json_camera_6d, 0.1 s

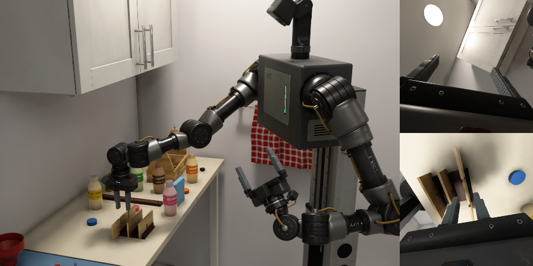R -290 277 1663, 1 96 28, -96 -7 28, 30. L 161 85 1297, -41 -87 27, -67 49 55, 110. Base. Camera 824, -1 -96 -28
{"right": {"position": [-0.290, 0.277, 1.663], "rotation": [-0.290, 0.271, -0.918, -0.957, -0.072, 0.281], "gripper": 0.030}, "left": {"position": [0.161, 0.085, 1.297], "rotation": [0.613, -0.043, 0.789, -0.675, 0.491, 0.551], "gripper": 0.110}, "base": [0.000, 0.000, 0.000]}

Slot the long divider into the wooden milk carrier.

{"right": {"position": [-0.290, 0.284, 1.663], "rotation": [-0.289, 0.272, -0.918, -0.957, -0.071, 0.280], "gripper": 0.030}, "left": {"position": [0.161, 0.085, 1.297], "rotation": [0.613, -0.043, 0.789, -0.675, 0.491, 0.551], "gripper": 0.110}, "base": [0.000, 0.000, 0.000]}
